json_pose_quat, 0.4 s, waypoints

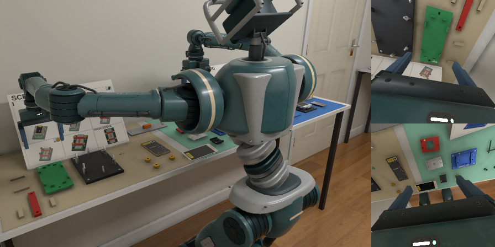R 411 -65 244, 0 0 -100, 0 -100 0, 110. L 460 557 144, 0 1 -100, 1 100 1, 103. Base. Camera -566 660 564, 77 -52 -37, -57 -82 -2
{"right": {"position": [0.411, -0.065, 0.244], "rotation": [0.000, -1.000, 0.000, 0.000], "gripper": 0.110}, "left": {"position": [0.460, 0.557, 0.144], "rotation": [0.001, -0.006, -1.000, -0.003], "gripper": 0.103}, "base": [0.000, 0.000, 0.000]}

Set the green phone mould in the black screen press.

{"left": {"position": [0.459, 0.557, 0.071], "rotation": [0.001, -0.006, -1.000, -0.002]}}
